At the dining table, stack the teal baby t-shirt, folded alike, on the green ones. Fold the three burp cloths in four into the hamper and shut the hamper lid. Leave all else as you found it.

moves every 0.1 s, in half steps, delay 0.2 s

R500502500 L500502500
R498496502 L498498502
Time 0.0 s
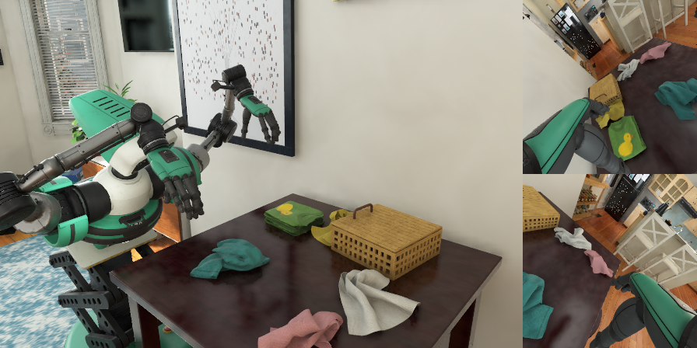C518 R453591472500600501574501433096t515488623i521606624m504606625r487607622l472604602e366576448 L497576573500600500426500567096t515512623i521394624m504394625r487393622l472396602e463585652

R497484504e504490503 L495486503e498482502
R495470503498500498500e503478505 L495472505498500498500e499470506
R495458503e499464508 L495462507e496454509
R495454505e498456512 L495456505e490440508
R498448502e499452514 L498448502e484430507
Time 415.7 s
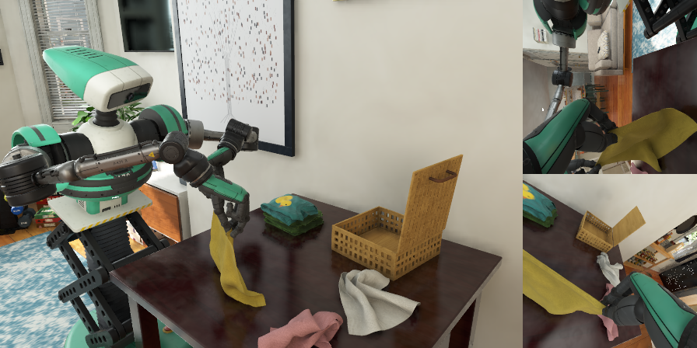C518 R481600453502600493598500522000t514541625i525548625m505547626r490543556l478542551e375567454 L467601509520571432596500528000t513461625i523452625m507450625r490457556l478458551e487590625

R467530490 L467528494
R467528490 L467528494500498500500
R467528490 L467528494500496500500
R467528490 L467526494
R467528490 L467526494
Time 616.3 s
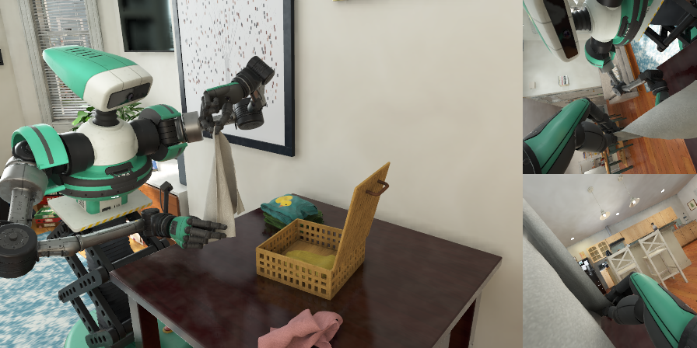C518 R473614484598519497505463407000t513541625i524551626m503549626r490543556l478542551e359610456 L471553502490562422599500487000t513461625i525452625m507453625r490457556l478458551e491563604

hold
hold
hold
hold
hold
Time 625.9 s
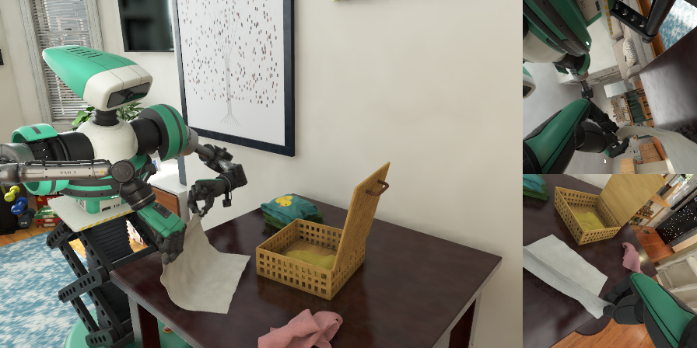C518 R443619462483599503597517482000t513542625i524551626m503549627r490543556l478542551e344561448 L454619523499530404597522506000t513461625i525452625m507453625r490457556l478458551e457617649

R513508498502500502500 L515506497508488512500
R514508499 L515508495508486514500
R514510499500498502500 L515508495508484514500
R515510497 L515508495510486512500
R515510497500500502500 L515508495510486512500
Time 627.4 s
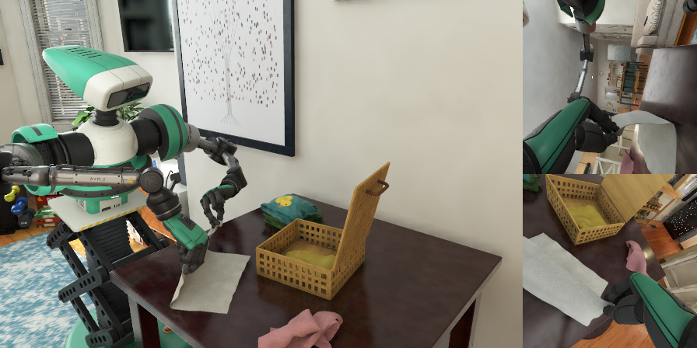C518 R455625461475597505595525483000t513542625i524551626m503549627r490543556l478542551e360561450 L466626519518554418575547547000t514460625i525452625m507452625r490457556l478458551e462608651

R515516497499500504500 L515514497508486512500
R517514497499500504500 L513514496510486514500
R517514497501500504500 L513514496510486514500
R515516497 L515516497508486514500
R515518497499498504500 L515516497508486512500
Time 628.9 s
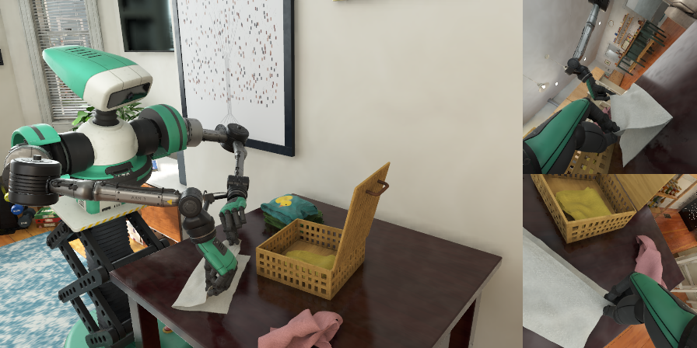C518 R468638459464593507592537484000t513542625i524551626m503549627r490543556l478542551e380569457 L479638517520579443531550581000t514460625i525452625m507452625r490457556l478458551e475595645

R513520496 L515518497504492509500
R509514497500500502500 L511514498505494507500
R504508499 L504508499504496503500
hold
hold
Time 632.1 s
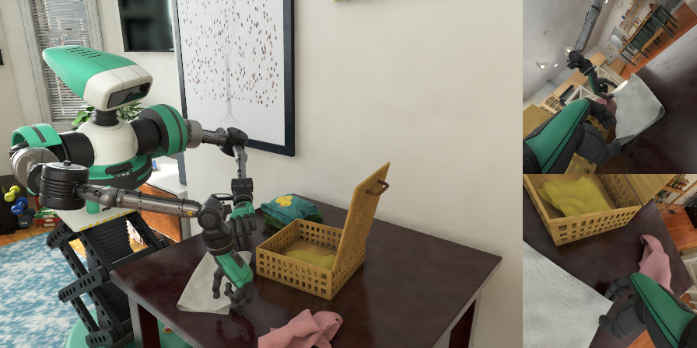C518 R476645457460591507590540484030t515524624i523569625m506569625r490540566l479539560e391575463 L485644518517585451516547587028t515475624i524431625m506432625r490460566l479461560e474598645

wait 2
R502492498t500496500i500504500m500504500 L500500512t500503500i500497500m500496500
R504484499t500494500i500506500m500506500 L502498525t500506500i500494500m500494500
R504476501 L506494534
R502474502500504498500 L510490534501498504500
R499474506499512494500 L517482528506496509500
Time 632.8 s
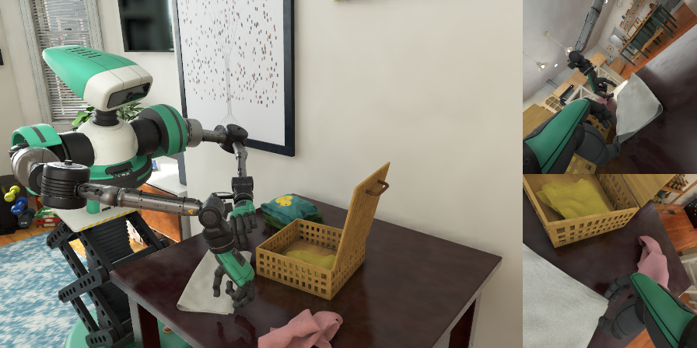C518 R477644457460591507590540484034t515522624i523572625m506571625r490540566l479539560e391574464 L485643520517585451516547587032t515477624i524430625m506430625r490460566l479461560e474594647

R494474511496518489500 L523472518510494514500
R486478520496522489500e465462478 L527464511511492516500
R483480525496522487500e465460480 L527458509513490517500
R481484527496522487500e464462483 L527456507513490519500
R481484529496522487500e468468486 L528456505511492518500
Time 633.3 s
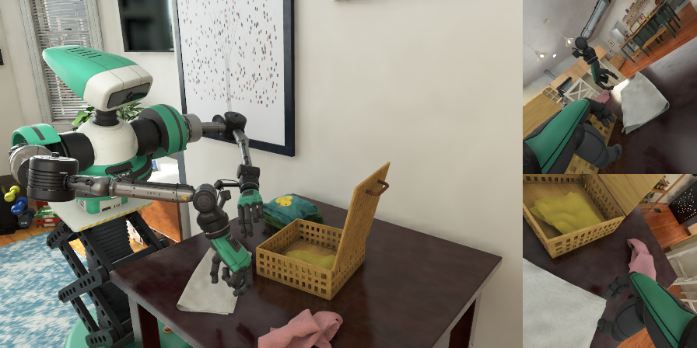C518 R477637459466594509590535474042t515519624i523575625m506575625r490540566l479539560e386568460 L489638528512589456509543590040t515481624i524426625m506426625r490460566l479461560e474583650

R482490531498524489500e477474492 L524462504509492516500
R485496530497524493500 L524468504507490516500
R487494528495524495500 L526470503503490515500
R486498530495526495500 L526476505501492516500
R488496532495526495500 L526474505501492514500
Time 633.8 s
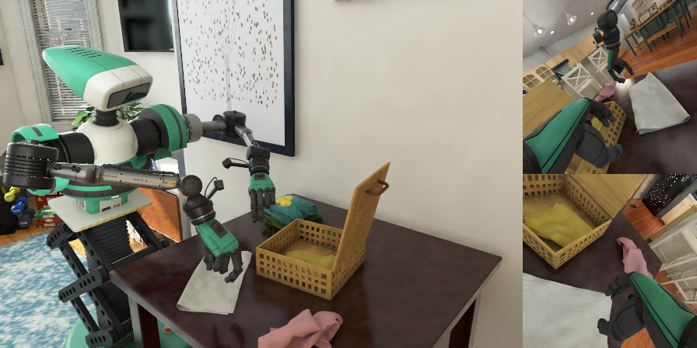C518 R472632467480597511585523452042t515519624i523575625m506575625r490540566l479539560e378560457 L497625530500594466493534594040t515481624i524426625m506426625r490460566l479461560e474581649

R488498534495524495500 L526476503503490515500
R487498536495524495500 L526476503503490515500
R489498537495526495500 L524478502501490514500
R489498537495526495500e513476517 L522478502501490514500
R489498537495524495500 L522480502501492514500
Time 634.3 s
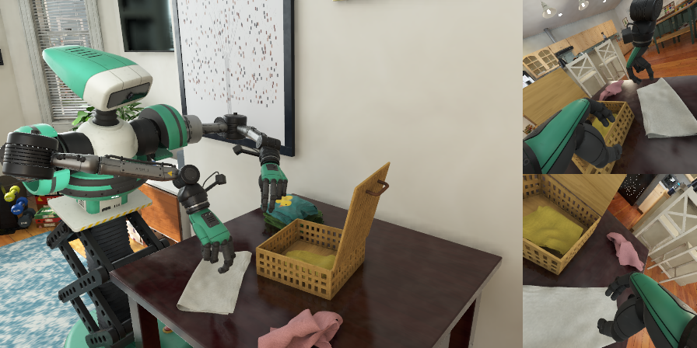C518 R469631476488599510572516432042t515519624i523575625m506575625r490540566l479539560e379556459 L503618531489594468480530593040t515481624i524426625m506426625r490460566l479461560e476583647

R489500537495524495500 L522480502501492514500
R489502537495524495500 L518484501503490515500
R491500537495524495500 L516484499503490515500
R491500537495526495500 L514486499501492514500
R491502537496526497500 L514486501500492512500
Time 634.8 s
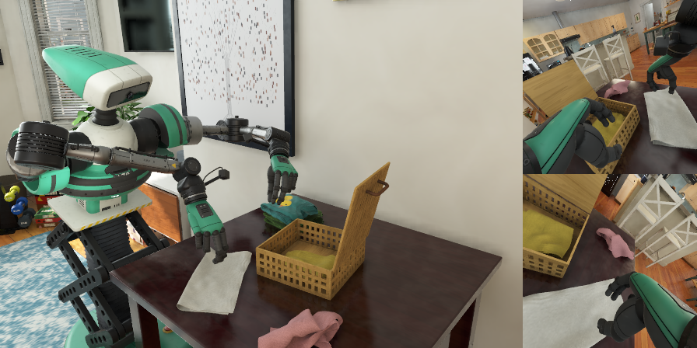C518 R466630486495600507554509417042t515519624i523575625m506575625r490540566l479539560e384552463 L509612531478592468468524592040t515481624i524426625m506426625r490460566l479461560e477586644

R494504535496524499500e529490530 L512488500498490512500e502500498
R496506536496524499500 L510488500498490512500e502496500
R496506536496526499500 L510490502498492512500e502494498
R496506536496526499500 L510488502496492511500e502496498
R495510538496526499500 L508490499496490511500
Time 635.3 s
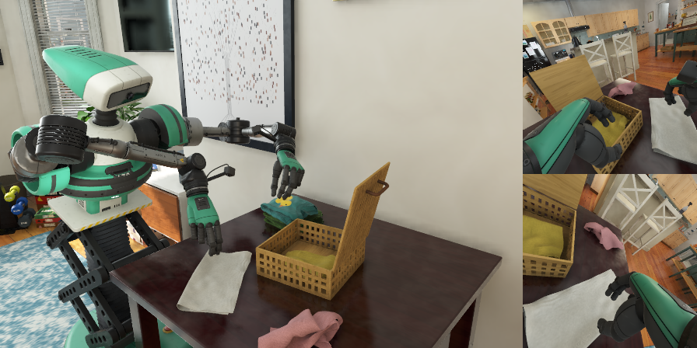C518 R464631495499600504535504407042t515519624i523575625m506575625r490540566l479539560e392551471 L512608531470589466458520589040t515481624i524426625m506426625r490460566l479461560e479587642

R495514538496526501500 L508492499496490511500
R500512536496524499500e531520530 L508490501496490511500
R500514536496524499500e530536524 L506492501498492512500
R498516536494526499500e530544524 L504492501498492512500
R498516534496524499500e526542523 L504496499498492512500
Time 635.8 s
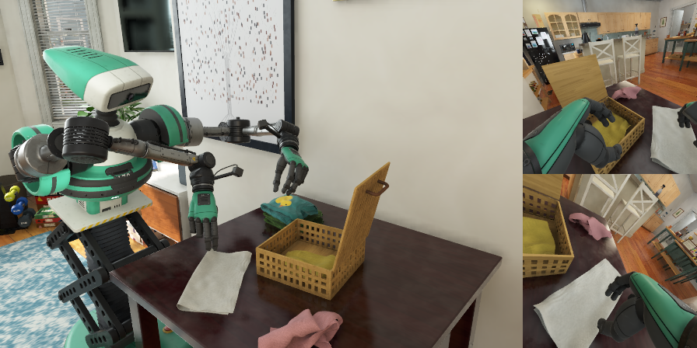C518 R463633506499600499509499400042t515519624i523575625m506575625r490540566l479539560e401554479 L515604531463583459448518583040t515481624i524426625m506426625r490460566l479461560e479586642

R501514531496520499500e521540520 L504498501496492509500
R500512524498516500500e517534517 L502498500497494508500
R499510518498512500500e510522512 L500500500499496506500
R499506508e505508507
Re502502502 L500500500500498500500
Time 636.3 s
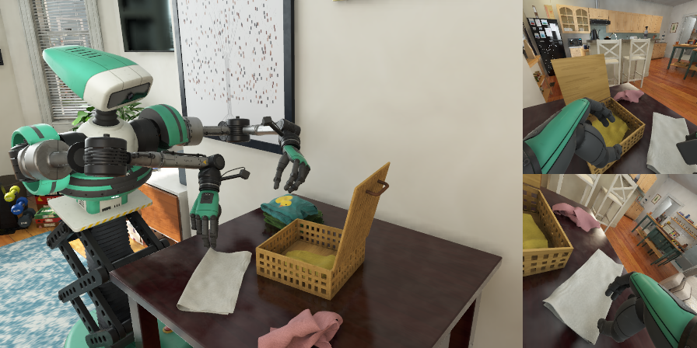C518 R463636514499600496490496401042t515519624i523575625m506575625r490540566l479539560e408566485 L515602531459579455441515579040t515481624i524426625m506426625r490460566l479461560e479586643

R500502502
hold
R500502500
hold
hold
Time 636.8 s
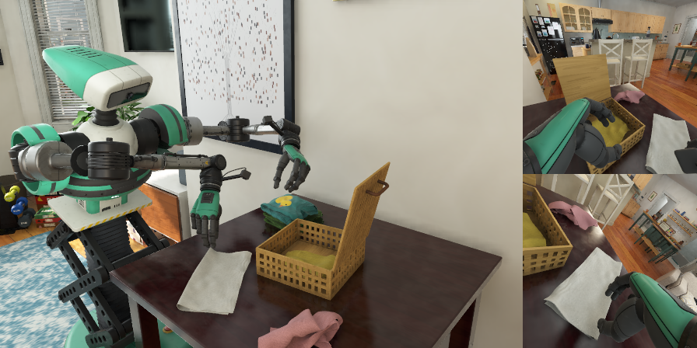C518 R463636515499600495486495401042t515519624i523575625m506575625r490540566l479539560e409568486 L516602530458578454439514578040t515481624i524426625m506426625r490460566l479461560e479586643

R498506500500502500500
R498512500e501516496
R498518500502504500500e499524494
R498520498e499524494
R496522497500504500500e499522496
R494524499502506500500e497524493
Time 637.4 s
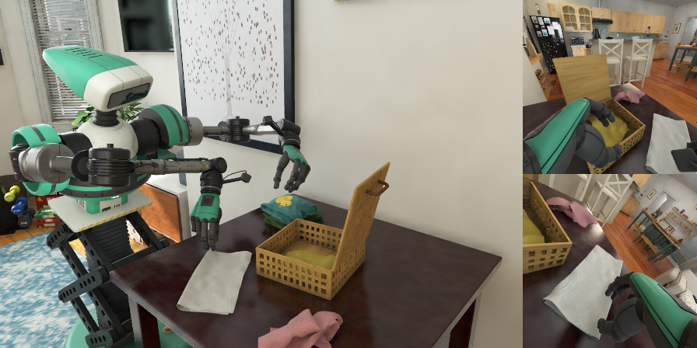C518 R463638515499600496484496401042t515519624i523575625m506575625r490540566l479539560e409571485 L516602530458578454439514578040t515481624i524426625m506426625r490460566l479461560e479586643

R496522497502506498500e497522493
R496522497e497522495
R498518500500504500500e496522497
R498512500e498516498
R498508500
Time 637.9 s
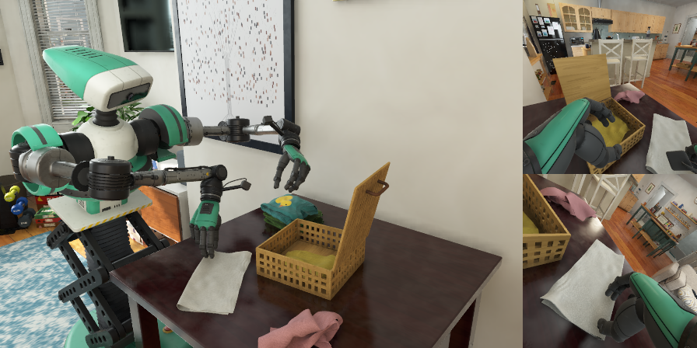C518 R462644515499600497480497402042t515519624i523575625m506575625r490540566l479539560e408578484 L516602530458578454439514578040t515481624i524426625m506426625r490460566l479461560e479586643

R500504500
hold
hold
hold
R500506500
R500512500e496514497
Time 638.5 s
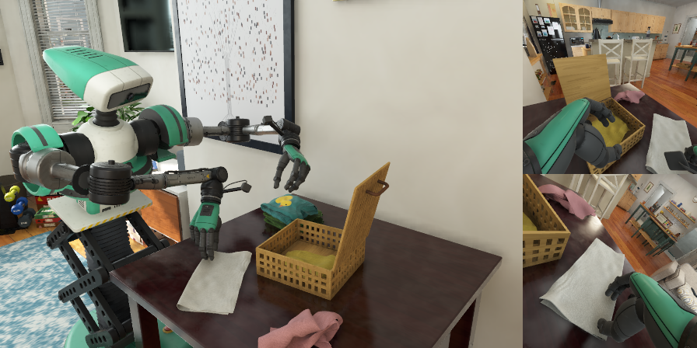C518 R462645515499600497478497402042t515519624i523575625m506575625r490540566l479539560e408581484 L516602530458578454439514578040t515481624i524426625m506426625r490460566l479461560e479586643

R498514500e494522497
R500512500e496518497
R500512500
R500512500
R500512500
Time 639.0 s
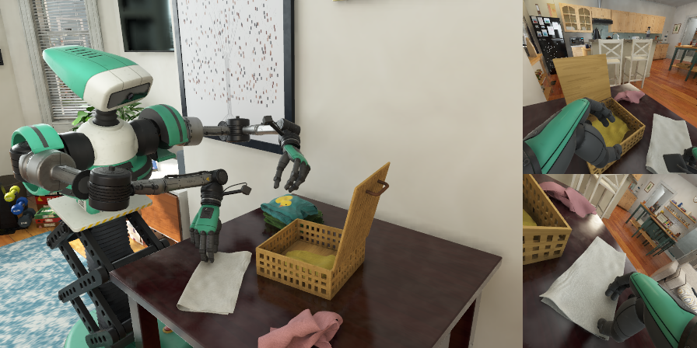C518 R462647515499600497478497402042t515519624i523575625m506575625r490540566l479539560e407585484 L516602530458578454439514578040t515481624i524426625m506426625r490460566l479461560e479586643

R498512500
R500502500
R500502500
hold
Rt500499501
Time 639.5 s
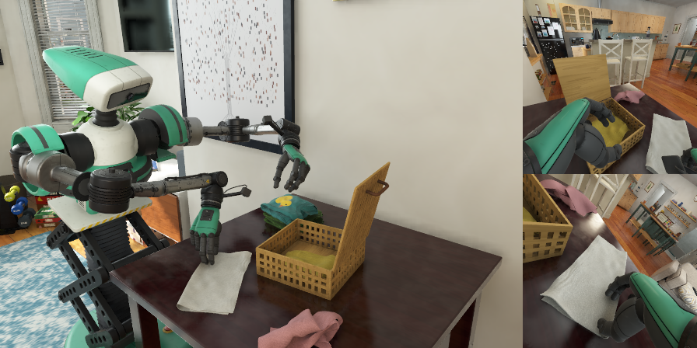C518 R462649515499600497478497402041t515519624i523575625m506575625r490540566l479539560e407586484 L516602531458578454439514578040t515481624i524426625m506426625r490460566l479461560e479586643

hold
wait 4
R498506500500500500500t500498500
R500508500
R500508500
hold
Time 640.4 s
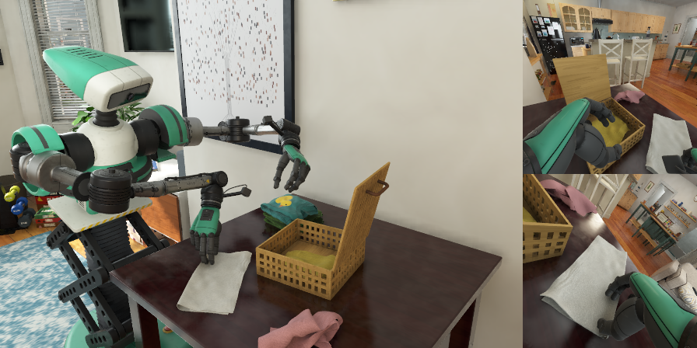C518 R462649515499600497478497402042t515519625i523575625m506575625r490540566l479539560e407586484 L516602530458578454439514578040t515481624i524426625m506426625r490460566l479461560e479586643

Rt500501500i500498500m500498500
R498508498t500506499
R499508496t501512498i500495500m500495499r500500497l500500498
R499508494t501518496i500493499m500492498
R497508493t501516497i500493499m500492498r500500497l501500497
R497506493t501511498i500494499m500493499r500500497
R499506494t501507499i500495499m500495499r500500497l501501497
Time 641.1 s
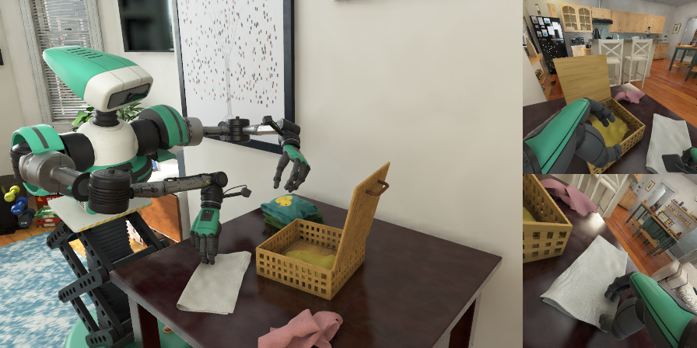C518 R462649514499600498479498402031t515526623i523572625m506572625r490540564l479539558e407586484 L516602531458578454439514578040t515481624i524426625m506426625r490460566l479461560e479586643

R499506496t500505499i499495499m500495499r500500497
R499506496t500505499i499495500m500495499r500500497l500500498
R499506496t500504499r500501497l500500498
R499508496t500504499i500496500m500496500l500500498
R499508496t500505499m500496500l500501498
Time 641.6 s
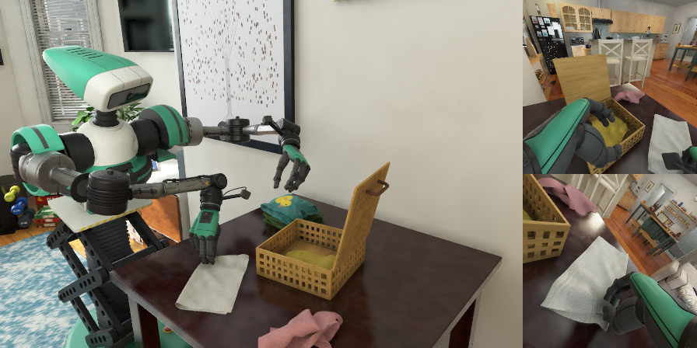C518 R461650513499600497478497402006t516541620i523562623m506561623r490540560l479540554e406587483 L516602530458578454439514578040t515481624i524426625m506426625r490460566l479461560e479586643

R499508496i500497500r499501499
R499508496t501507498i500496499m499496499l500501499
R497510493r500501499l500501499
R497508493t501508498i500496499m500496499r500501499
R499508494m500496499r500501499
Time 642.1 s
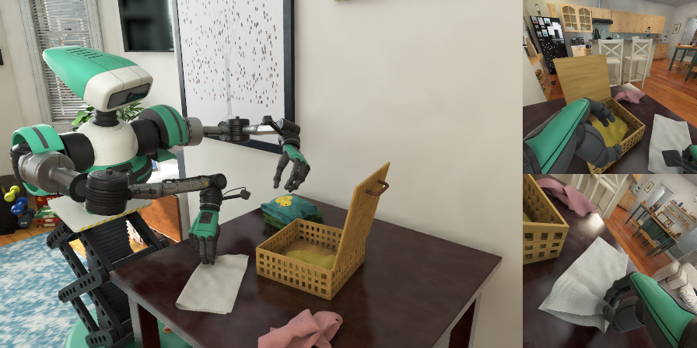C518 R461650512499600497479497402003t516541621i523559624m506559623r490541557l479541552e406586482 L516602531458578454439514578040t515481624i524426625m506426625r490460566l479461560e479586643

R499508494r500501499
R499510494t500508497i499495498m500495498
R499508496
hold
hold
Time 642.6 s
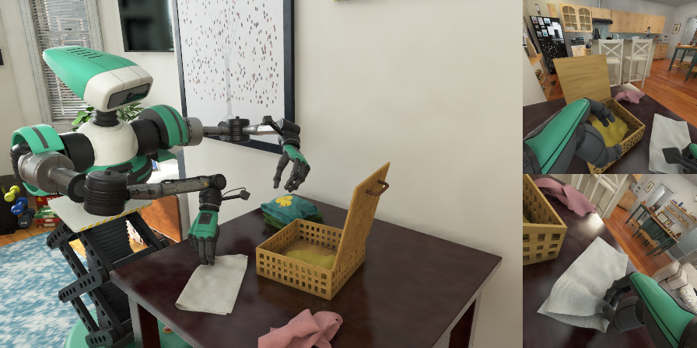C518 R461650511500600497478497402002t516542622i523559624m506558624r490543556l478542551e406586481 L516602531458578454439514578040t515481624i524426625m506426625r490460566l479461560e479586643

hold
R498510498
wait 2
R500498498
R498492498
R498484498i500495499
R498476500
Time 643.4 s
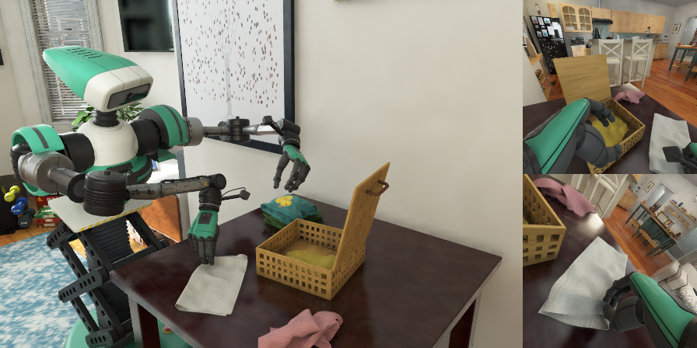C518 R461649510499600497478497402000t516542621i523558624m506556623r490543556l478542551e405586481 L516602530458578454439514578040t515481624i524426625m506426625r490460566l479461560e479586643

R500468498e501470496
R501466496t500508497e501460496
R499466496502500502500e497462493
R499466494501498504500t500509497e497464495
R500466490501496504500e497464495
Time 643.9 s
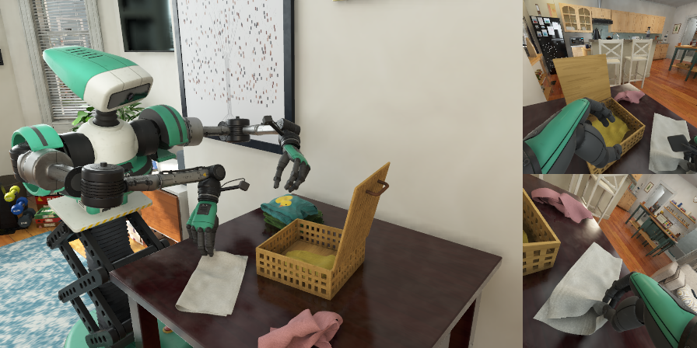C518 R461642509499600497478497402000t516542621i523558624m506556623r490543556l478542551e405581480 L516602530458578454439514578040t515481624i524426625m506426625r490460566l479461560e479586643

R500468488501496504500i499495499m499496499e495464493
R500468488503496507500e493464493
R501468486503496507500t500509497i499494498e494460497
R499468484501498506500m500495499e491454496
R499468482501498504500t500510496i499494498m500495498e492454499
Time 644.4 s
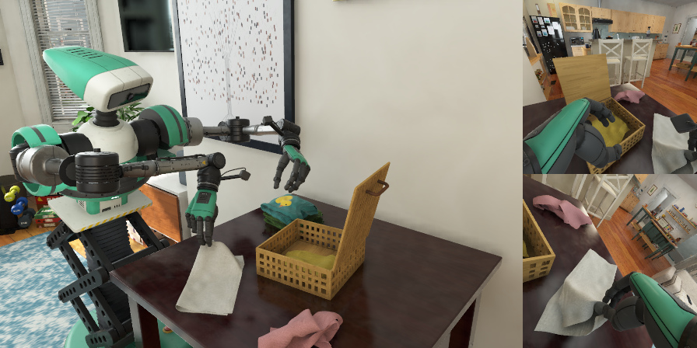C518 R461631506494600499482498402000t516542622i523558625m506556623r490543556l478542551e404572478 L516602530458578454439514578040t515481624i524426625m506426625r490460566l479461560e479586643

R501470482501496504500e490450500
R499476482501496504500e491454503
R499482486501498504500i499493498e491462503
R498486487e493472503
R501492494
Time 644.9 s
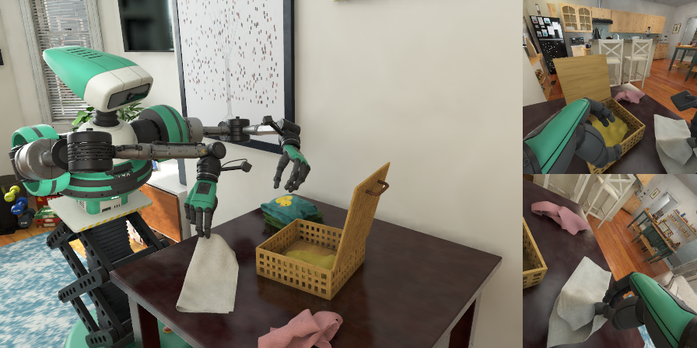C518 R460624501490599500485498401000t516542622i523558625m506555624r490543556l478542551e402560478 L516602530458578454439514578040t515481624i524426625m506426625r490460566l479461560e479586643

Rt500511496
Rm500495498
hold
hold
hold
R495504503500498500500
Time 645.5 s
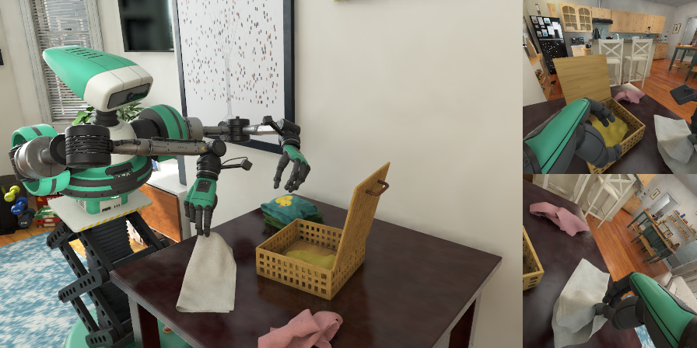C518 R460622500489599500485498401000t516542622i523558625m506555624r490543556l478542551e401557478 L516602530458578454439514578040t515481624i524426625m506426625r490460566l479461560e479586643

R491510506500496498500e496484501
R488514508501496496500e494480501
R486514510501496496500e496484501
R484518511499494496500e492488497
R483520513499494496500
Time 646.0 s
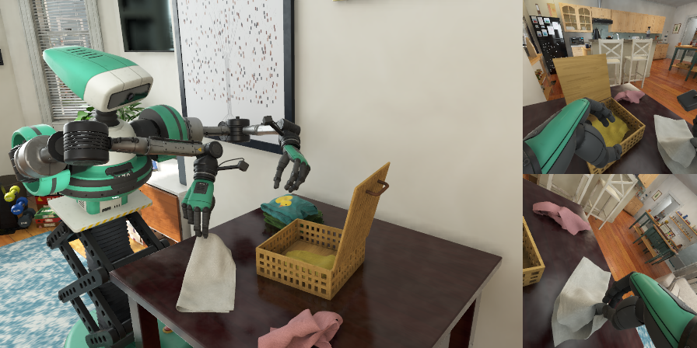C518 R459624502491600500488499401000t516542622i523558625m506555624r490543556l478542551e400555478 L516602530458578454439514578040t515481624i524426625m506426625r490460566l479461560e479586643

R483520513499494496500
R481522513501494496500
R481522513501494496500
R483522513501494496500
R483522513500494498500
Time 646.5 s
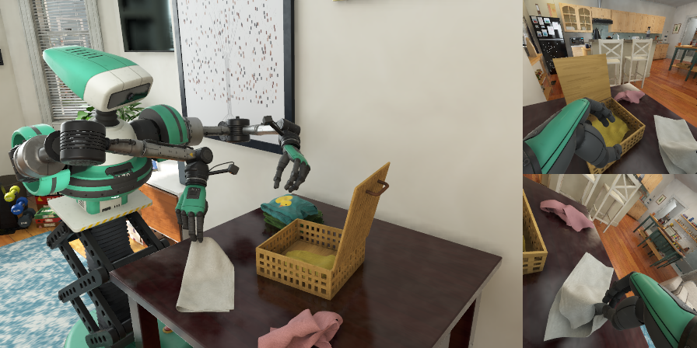C518 R454629505495600499493499400000t516542622i523558625m506555624r490543556l478542551e399555477 L516602530458578454439514578040t515481624i524426625m506426625r490460566l479461560e479586643

R483522513498494498500
R483522513499494496500
R483522513501494496500
R484522511500494498500
R484522511500496498500
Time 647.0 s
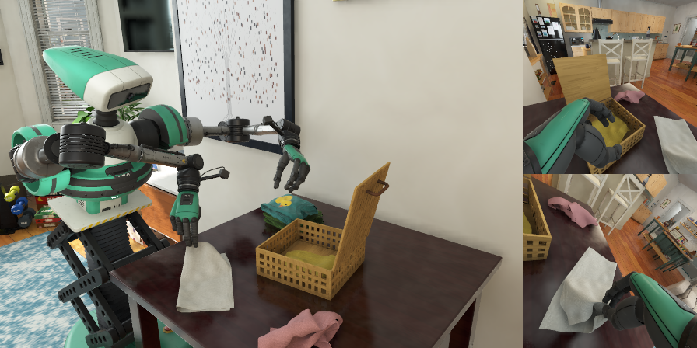C518 R450634509499600498499498400000t516542622i523558625m506555624r490543556l478542551e399556476 L516602530458578454439514578040t515481624i524426625m506426625r490460566l479461560e479586643

R486524512500496498500
R488524512500496500500e505498507
R487524514500496500500
R488524512498496500500
R488524510e504516499
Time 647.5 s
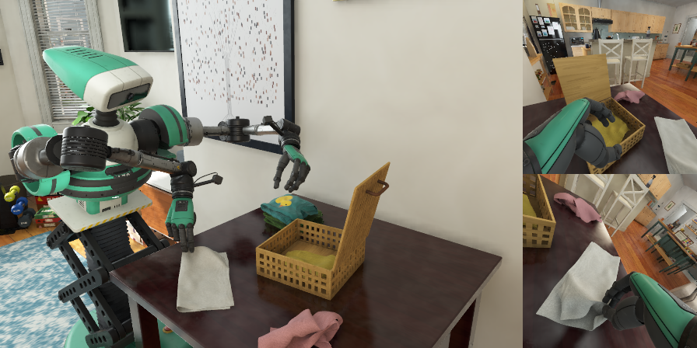C518 R446640512500600499503499400000t516542622i523558625m506555624r490543556l478542551e400558476 L516602530458578454439514578040t515481624i524426625m506426625r490460566l479461560e479586643

R488522510500496500500e503520496
R490516508
R495512505
R497508504
hold
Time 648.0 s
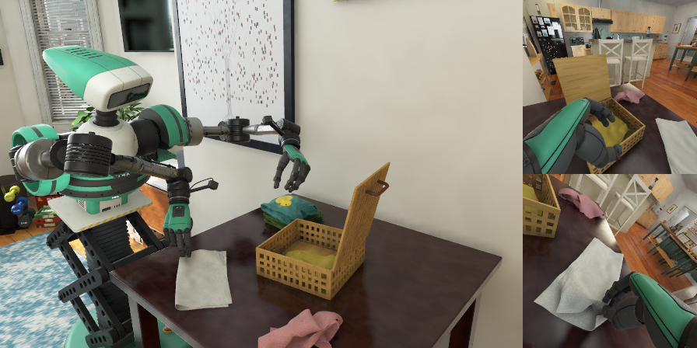C518 R443645515500600498506498400000t516542622i523558625m506555624r490543556l478542551e401562476 L516602530458578454439514578040t515481624i524426625m506426625r490460566l479461560e479586643

hold
Rt500509497i499495498m500497498r500500501l500500501
R498504500t499497500i500502500m500504500r500498503l501499503
Rt499485501i501510500m500513501r500498506l501498507
Rt499480502i501513500m500515501r500498508l500499505
Rm500511501l500499502
Rr500500504l500500502
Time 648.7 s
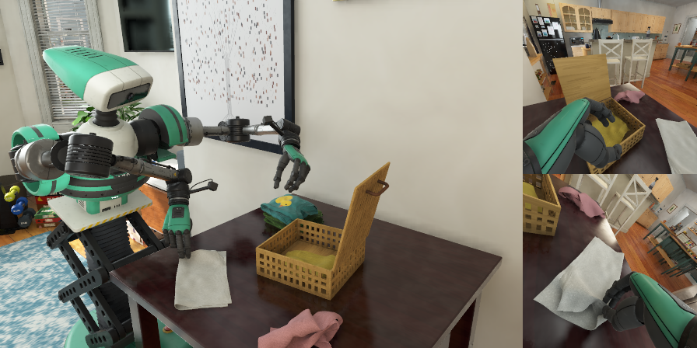C518 R443646515500600498506498400002t516541622i523559625m506558624r490541558l479541553e401562476 L516602530458578454439514578040t515481624i524426625m506426625r490460566l479461560e479586643

hold
hold
Rl500500501
R500504500
hold
R500504500l501499501
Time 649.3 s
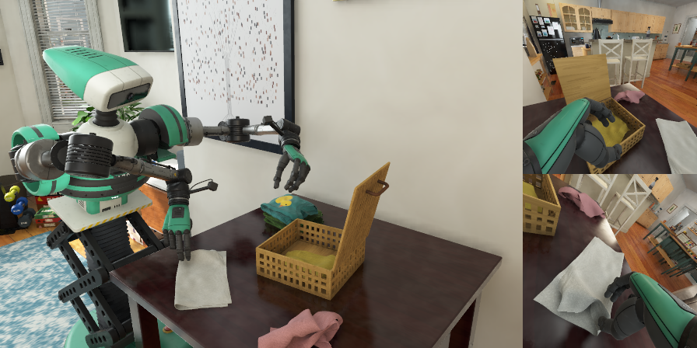C518 R443646515500600498506498400034t515522624i524571625m506571625r490540566l478540559e401562476 L516602530458578454439514578040t515481624i524426625m506426625r490460566l479461560e479586643

hold
R500504500
R500504500
R500504500
hold
hold
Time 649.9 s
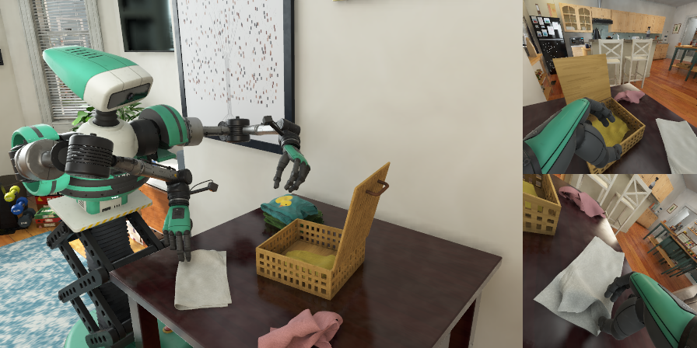C518 R443646515500600498506498400034t515522624i524571625m506571625r490540566l479539560e402563477 L516602530458578454439514578040t515481624i524426625m506426625r490460566l479461560e479586643

R500484500498494500500t500497500i500503500m500503500
R502466498498486500500t500491500i500509500m500509500
R505456497500480500500t500486500i500514500m500514500
R505458495500478500500t500483500i500516500m500516500
R508474489500474502500t500485500i500514500m500514500
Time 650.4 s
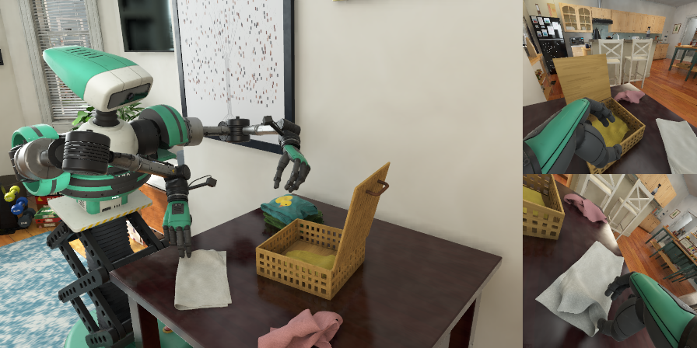C518 R443642515501600497513497401046t515517624i524577625m506577625r490540566l479539560e400560476 L516602530458578454439514578040t515481624i524426625m506426625r490460566l479461560e479586643

R511490484500470502500m500509500
R512498476500468500500
R514498470500468500500e464480473
R515498464500468500500e460480473
R513498462500468500500e457482470
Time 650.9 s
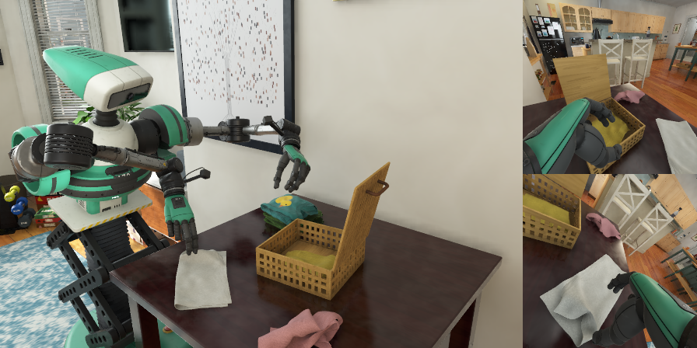C518 R446636510501600497539497408080t515499624i524594625m506594625r490540566l479539560e394555470 L516602530458578454439514578040t515481624i524426625m506426625r490460566l479461560e479586643

R514500458500468500500
R516500454500470498500
R516502454500470500500
R514500456500468500500
R514500456500468500500
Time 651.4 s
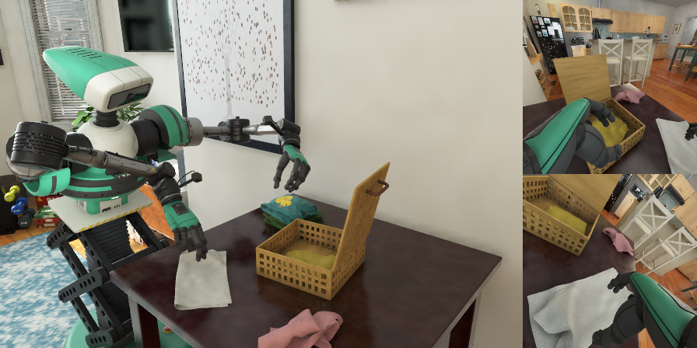C518 R450636499501600498565498424080t515499624i524594625m506594625r490540566l479539560e382552462 L516602530458578454439514578040t515481624i524426625m506426625r490460566l479461560e479586643

R513500460500470498500e455492482
R513502464500470498500e458492484
R512502468500468500500e458502482
R510504469500468500500e464506485
R510510469500470500500e470504488
